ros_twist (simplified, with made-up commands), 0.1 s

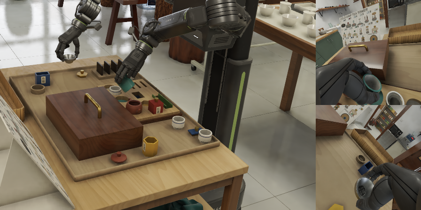R 594 -123 898, 0 0 -100, 99 16 0, 48, tips 12 8 104, 20 69 106, 5 68 105, -8 35 47, -18 35 43. L 501 151 915, 22 -31 -93, -77 -64 3, 42, tips 13 -12 104, 20 -67 105, 5 -67 105, -9 -35 47, -18 -35 43. Base. Camera 1219 1521 1614, -48 -75 -46, -86 50 9

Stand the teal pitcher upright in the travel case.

right_twist: {linear: {x: -0.003, y: 0.001, z: 0.003}, angular: {x: 0.00, y: 0.00, z: 0.00}}
right_gripper: {position: 0.033}
right_thumb: {thumb_x: 0.000, thumb_y: 0.000, thumb_z: 0.000}
right_index: {index_x: 0.000, index_y: 0.000, index_z: 0.000}
right_middle: {middle_x: 0.000, middle_y: 0.000, middle_z: 0.000}
right_ring: {ring_x: 0.000, ring_y: 0.000, ring_z: 0.000}
right_little: {little_x: 0.000, little_y: 0.000, little_z: 0.000}
left_twist: {linear: {x: -0.007, y: 0.005, z: 0.001}, angular: {x: -0.51, y: -0.45, z: 0.19}}
left_gripper: {position: 0.027}
left_thumb: {thumb_x: 0.000, thumb_y: 0.000, thumb_z: 0.000}
left_index: {index_x: 0.000, index_y: 0.000, index_z: 0.000}
left_middle: {middle_x: 0.000, middle_y: 0.000, middle_z: 0.000}
left_ring: {ring_x: 0.000, ring_y: 0.000, ring_z: 0.000}
left_little: {little_x: 0.000, little_y: 0.000, little_z: 0.000}
cmd_vel: {linear: {x: 0.000, y: 0.000}, angular: {z: 0.00}}
